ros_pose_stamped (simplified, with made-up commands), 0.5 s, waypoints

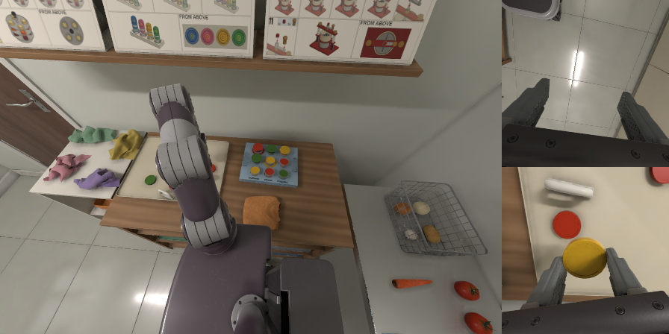R 239 -596 125, 3 -6 -100, 97 24 1, 56. L 322 432 191, 0 0 -100, 0 100 0, 94. Base. Head -86 57. Camera -54 -70 844, 4 -54 -84, -100 -7 0
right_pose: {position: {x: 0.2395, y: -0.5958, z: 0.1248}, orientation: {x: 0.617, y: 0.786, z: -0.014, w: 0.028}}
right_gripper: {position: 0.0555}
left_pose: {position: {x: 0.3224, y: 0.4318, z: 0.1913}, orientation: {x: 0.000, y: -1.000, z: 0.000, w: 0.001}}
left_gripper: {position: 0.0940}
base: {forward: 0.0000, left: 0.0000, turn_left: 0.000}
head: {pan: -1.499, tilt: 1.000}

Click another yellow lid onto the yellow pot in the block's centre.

right_pose: {position: {x: 0.0386, y: -0.6141, z: 0.1242}, orientation: {x: 0.814, y: 0.578, z: -0.045, w: 0.034}}
right_gripper: {position: 0.0443}
left_pose: {position: {x: 0.3219, y: 0.4317, z: 0.1915}, orientation: {x: 0.000, y: -1.000, z: 0.000, w: 0.001}}
head: {pan: -1.498, tilt: 1.000}
